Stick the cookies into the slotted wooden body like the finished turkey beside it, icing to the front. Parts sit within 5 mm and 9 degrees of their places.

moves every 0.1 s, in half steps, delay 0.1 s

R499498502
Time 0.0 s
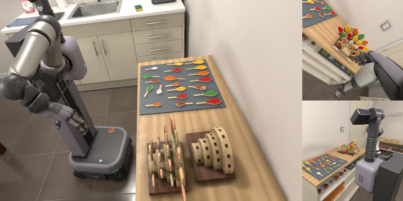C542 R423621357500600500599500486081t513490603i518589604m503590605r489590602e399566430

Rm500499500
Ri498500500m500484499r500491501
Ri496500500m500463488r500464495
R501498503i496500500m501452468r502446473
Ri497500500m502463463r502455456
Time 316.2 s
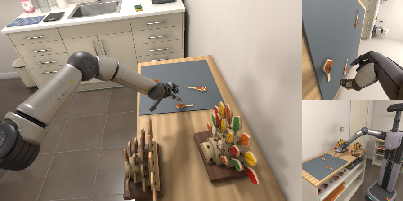C542 R517663429570571511485500599027t512512604i512567605m506537562r491534555e440582379

hold
hold
hold
hold
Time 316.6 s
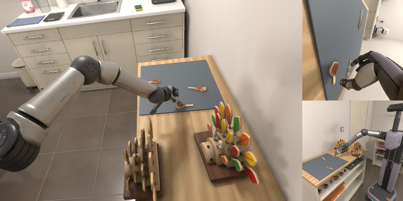C542 R517665429570571511485500599027t512512604i512567605m506537562r491534555e441583380

R498518495500498500500
R500536491500496500500
R498546490
R499542493500496500500
R497530496
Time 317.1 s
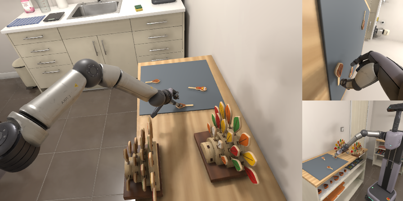C542 R517671428570571512484500599027t512512604i512567605m506537562r491534555e442588380

R497522496
R498512499
hold
hold
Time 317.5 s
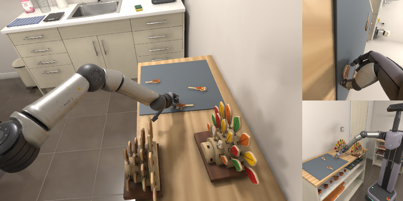C542 R517675428570571512483500598027t512512604i512567605m506537562r491534555e443591379

hold
Rt500505500i500496500
Ri500495500
Rt500505500i500495500
Rt500504500i500495500
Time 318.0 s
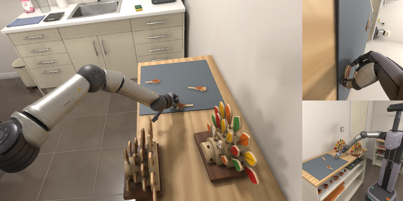C542 R517675428570571512483500598022t513515604i512563605m506537562r491534555e443591379

Rt500504500i500495500
Rt500502500i501497500
Rt500506499i501493499m500500498r500500499
Rt501510498i502489498m500500497r500500498
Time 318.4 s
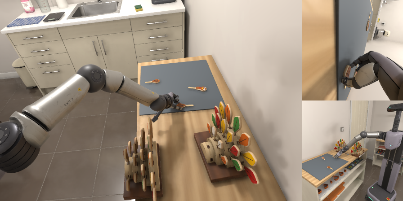C542 R517675428570571512483500598020t513516605i512562606m506537562r491534555e443591379

Rt501511498
Rt501512498i501488497m500500497r500500498
Rt501512498i501488497m500500497r500500498
Rr500500498
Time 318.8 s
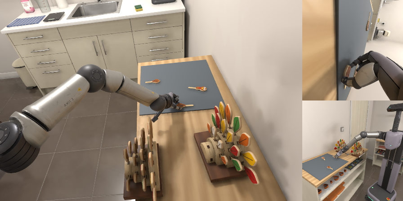C542 R517675428570571512483500598018t513518604i513560605m506537559r491534553e443591379

Rm500500497r500500498
hold
Rm500500498r500500498
R498494499m500500498r500501498
R498490499
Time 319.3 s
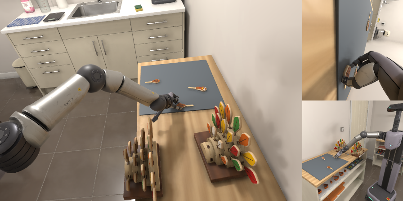C542 R517675428570571512483500598018t513517604i513560605m506537555r491534550e443591379

R496480498m500501498r500501498
R496470498
R496458498
R498448499
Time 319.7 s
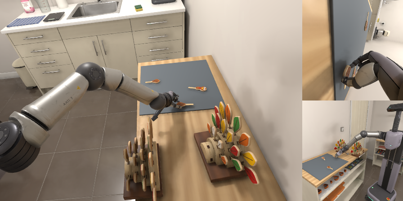C542 R517671428570571512483500598019t513518604i513560605m506538553r491535548e442588379

R497436496
R498420495
R495400488495494497500
R488382476488482496500
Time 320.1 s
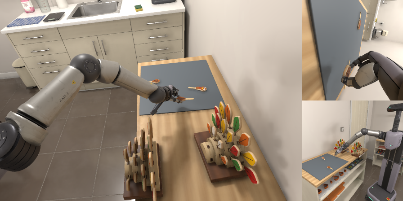C542 R517660428570571512482501598019t513518604i513560605m506538553r491535548e441578378

R480380463482468491500
R474394449475456487500
R470418436470448485500
R471440425466444483500
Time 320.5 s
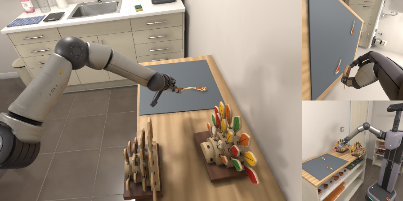C542 R513642421571568519462514592019t513518604i513560605m506538553r491535548e438562373

R473456415465442480500
R476470405464442478500
R481482396463442475500
R484492389463444475500
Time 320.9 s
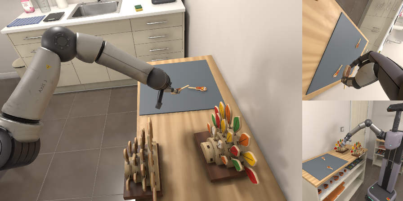C542 R510636407571564529439536571019t513518604i513560605m506538553r491535548e435555369

R491502384464444473500
R497510377465446471500
R501518373466446470500
R506524371464446469500
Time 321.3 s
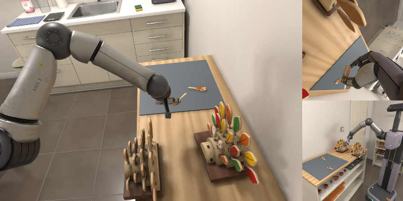C542 R509638388571559539429558541019t513518604i513560605m506538553r491535548e436552367

R511528371465448467500
R515534371464448464500
R520536371465450462500
R525538374466450461500
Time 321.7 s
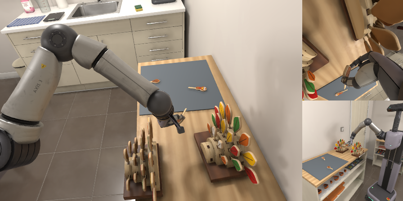C542 R512643368569554548435576508019t513518604i513560605m506538553r491535548e440554364

R532540379467452459500
R535540386468452457500
R540540393466454456500
R543538401467456454500
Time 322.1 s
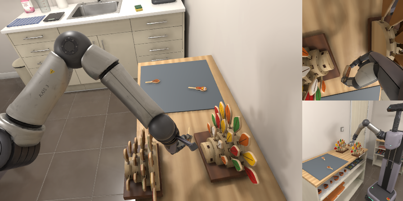C542 R517649349567548557456587478019t513518604i513560605m506538553r491535548e449558360

R548536410466456452500
R549532420469458451500
R554532429470460453500
R558534437472464457500
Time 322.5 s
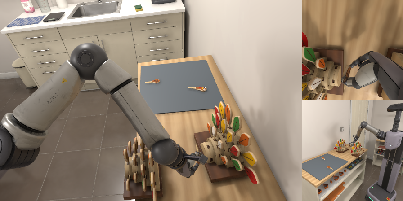C542 R525655336564541565487589456019t513518604i513560605m506538553r491535548e458565356

R561538450479472465500
R557538466487484478500
R549532482493492487500
R538524496
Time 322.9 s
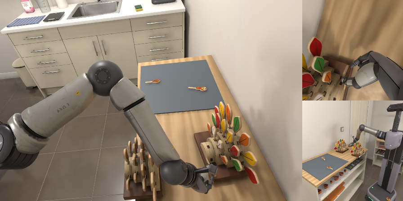C542 R535661329562538569506585447019t513518604i513560605m506538553r491535548e464575352

R525514504
hold
hold
hold
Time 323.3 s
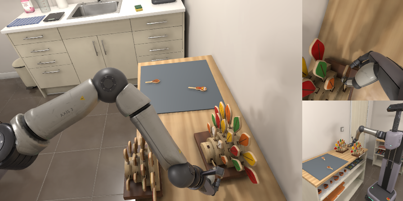C542 R538663330562538569507584447019t513518604i513560605m506538553r491535548e466577350

hold
hold
hold
R498500504
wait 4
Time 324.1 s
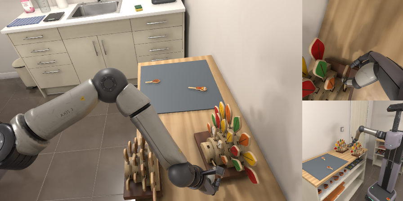C542 R539663330562538569507584447019t513518604i513560605m506538553r491535548e466578350

R498500504
R498500508498500499500
R496502512
R496502512e498494499
R496502509e499494497
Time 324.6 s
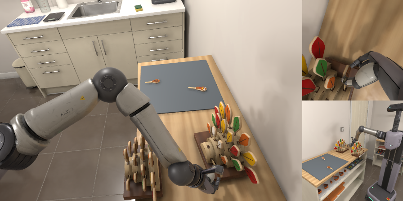C542 R538664332562538568507584446019t513518604i513560605m506538553r491535548e465578351

Re502498496
hold
hold
hold
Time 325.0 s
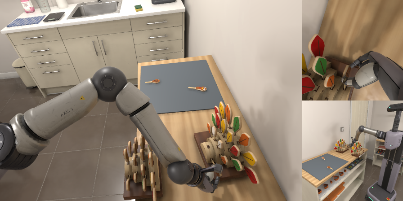C542 R538664332562538568507584446019t513518604i513560605m506538553r491535548e465577351

hold
R498500508
R497504514502500501500
R496506521
R495508522
R495506518
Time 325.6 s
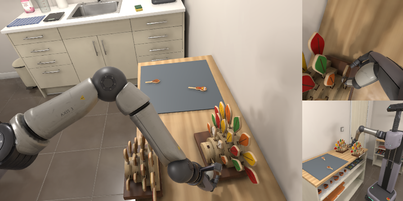C542 R538665334562538569507584447019t513518604i513560605m506538553r491535548e465577352

R496504513t501509498i501491498r500501499
Rt500503500i500497500r500501500
Rt500499500i500501500r500499500
R497500501t500498500i500502500r500499501
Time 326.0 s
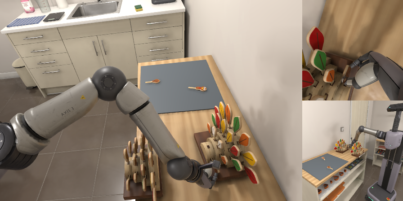C542 R538666336562538569507584447020t513517605i512561606m506538553r491536547e465578352

Rt500497500i500503500
Rt500496500i500504500
Ri500503500
Rt500498500
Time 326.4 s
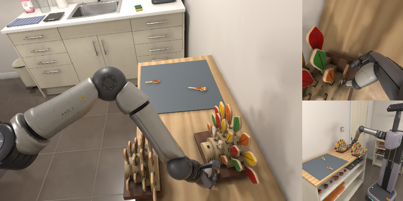C542 R538666336562538569507584447026t513513605i512565606m506538553r491535548e465578352

R498498499m500499503r500500502
R497496496m500500505r500499504
R496494491m500500505r500499505
R489492486m500500505r500499505
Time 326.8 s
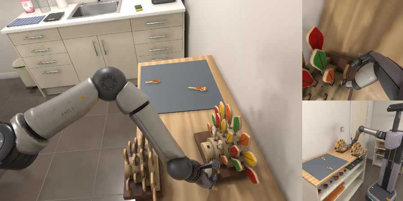C542 R538666336562538569507584447026t513512605i512566605m506537557r491534551e465578352

R478492482m500499504
R461488485m500499504r500500502
R445482493499500502500
R435474510505502512500r500500501e477460515
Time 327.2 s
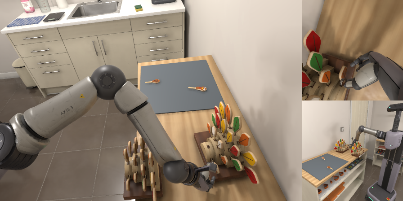C542 R533664333562538569507584447026t513512605i512566605m506536562r491534555e464576354

R430466523512504526500t500499500i500502500e472442506
R439464532520508541500
R451466531522512554500
R462468530524514559500
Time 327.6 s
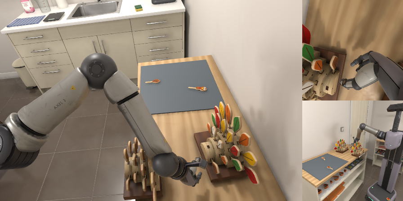C542 R523659338557543570489588455027t513512605i512567605m506536562r491534555e459567354

R470472528522516563500
R472472529520518564500
R471474530519520565500
R471472530516522566500
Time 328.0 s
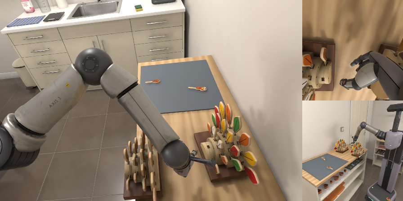C542 R518655343547552571455583468028t513512605i512567605m506536562r491534555e459565353

R473472531514524565500
R474472534512526564500
R475472537512526564500
R477472538511528564500
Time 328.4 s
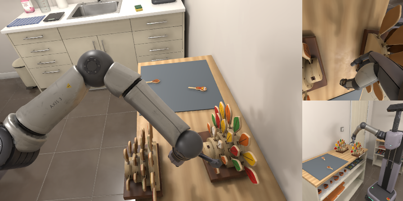C542 R514651348536562570425564482028t513512605i512567605m506536562r491534555e460566353

R476472539511528564500
R478472540507530562500
R477472542507530562500
R477470542503532562500
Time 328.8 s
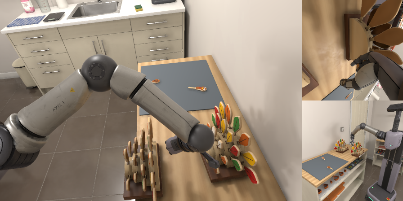C542 R510647355524569568406534499028t513512605i512567605m506536562r491534555e463569350

R478470543503532562500
R478472543501534561500e513506478
R478474543499534560500e515498465
R480474544495536560500e515490456
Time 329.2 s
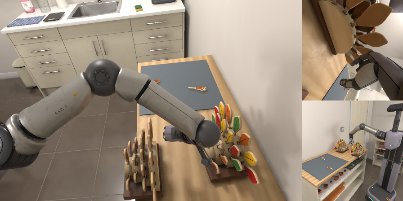C542 R507643361512575565401501517028t513512605i512567605m506536562r491534555e465570347

R480474544493536559500e513492462
R480474544491536558500e508496475
R480476544489538557500e506496479
R482476545487538556500e504494479
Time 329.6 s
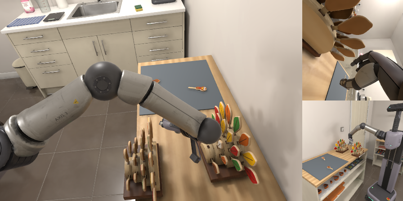C542 R503640368499579561412471537028t513512605i512567605m506536562r491534555e466568342

R482478545486538555500e501492485
R483478543484540555500
R483478543482540554500
R483480543479540555500
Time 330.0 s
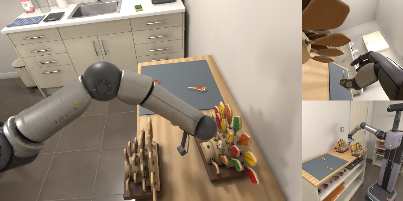C542 R501636375487582555434451558028t513512605i512567605m506536562r491534555e466566341

R484482541478540554500
R487484540477540551500
R487486540473542549500
R487488538471542548500
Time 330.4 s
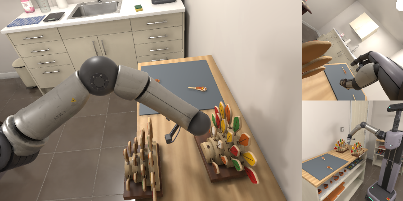C542 R498634382474583549465445576028t513512605i512567605m506536562r491534555e463564344

R487490536470542547500
R487492534468540546500
R488494532466540546500
R491496531463540542500
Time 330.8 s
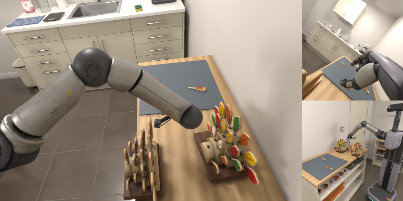C542 R496633387462583541498455589028t513512605i512567605m506536562r491534555e459561348

R491498531461540541500
R490500529460540540500
R490502529461540538500
R492506525462536535500
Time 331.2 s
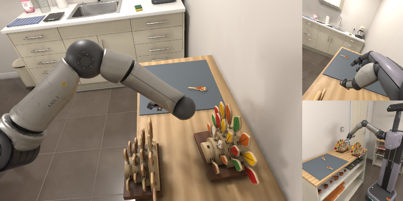C542 R495633392452581532526478594028t513512605i512567605m506536562r491534555e454559355

R493512523465530529500
R492522521474522521500
R494528517482514513500
R496522509
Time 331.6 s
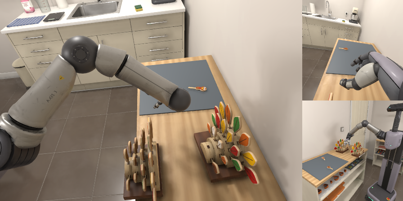C542 R493636395445579527541498591028t513512605i512567605m506536562r491534555e451560360

R496512503496504503500
R497504501
hold
hold
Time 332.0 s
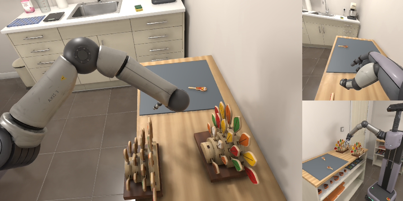C542 R493638396444579526543500590028t513512605i512567605m506536562r491534555e451561361

hold
B502501500
B509502500
B520505500
B531508500
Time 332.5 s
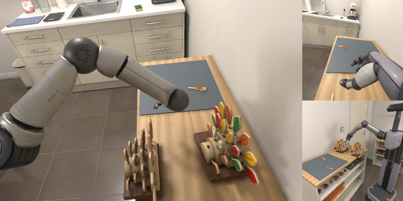C542 R493638397444579527543500590028t513512605i512567605m506536562r491534555e451561364

B541511500
B550513500
B556515500
B561516500
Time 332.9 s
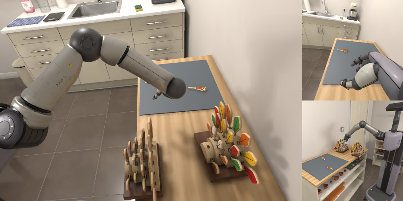C542 R493638416444579527543500590028t513512605i512567605m506536562r491534555e450561385

B565517500
B567518500
B567518500
B565517500
